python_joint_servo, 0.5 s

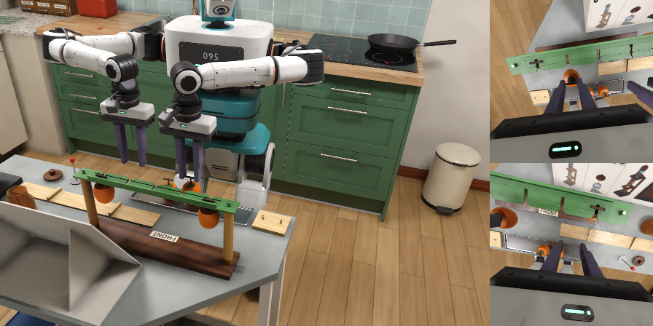R joints 101 33 -93 99 -80 92 -112, 459 -129 208, 1 0 -100, -4 -100 0, 43. L joints 105 15 -98 76 -74 90 -125, 509 51 223, -1 0 -100, -9 -100 0, 30. Torso joints 336. Base. Camera 1328 354 806, -83 -17 -53, -22 98 3
right.servo_j([1.769, 0.578, -1.617, 1.723, -1.403, 1.605, -1.952])
right.gripper.move(0.043)
left.servo_j([1.841, 0.258, -1.717, 1.323, -1.287, 1.569, -2.188])
left.gripper.move(0.030)
torso.move(0.336)
base.move(0.000, 0.000, 0.000)

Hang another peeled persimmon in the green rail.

right.servo_j([1.666, 0.542, -1.682, 2.006, -1.523, 1.477, -1.668])
left.servo_j([1.830, 0.229, -1.720, 1.242, -1.301, 1.565, -2.243])
left.gripper.move(0.027)
